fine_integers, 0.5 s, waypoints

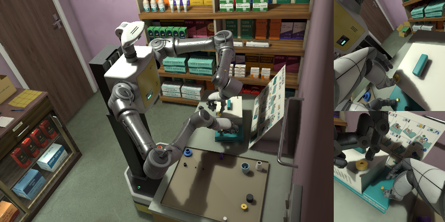R 548 -35 63, -4 29 -95, 93 36 7, 41, tips 15 26 134, 25 76 135, 7 90 136, -11 44 72. L 491 34 149, 0 0 -100, 95 -31 0, 31, tips 15 -27 134, 25 -74 136, 6 -74 135, -11 -44 71. Base. Camera 832 -1061 1168, -39 65 -65, 91 37 -18
54758,-3538,6306,-16413,-24164,-3302,4107,1456,2605,13382,2516,7621,13541,658,9043,13623,-1088,4389,7156,49117,3375,14887,25457,18394,-82,3108,1467,-2692,13416,2531,-7408,13562,638,-7432,13549,-1095,-4365,7125,0,0,0

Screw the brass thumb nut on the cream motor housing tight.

54819,-3477,6297,-16404,-24183,-3343,3691,1424,2258,13446,2517,7672,13567,699,7718,13586,-1087,4294,7125,49096,3443,14816,25454,18398,-87,3102,1510,-2697,13420,2528,-7412,13565,636,-7449,13553,-1093,-4365,7135,-4,-5,-4
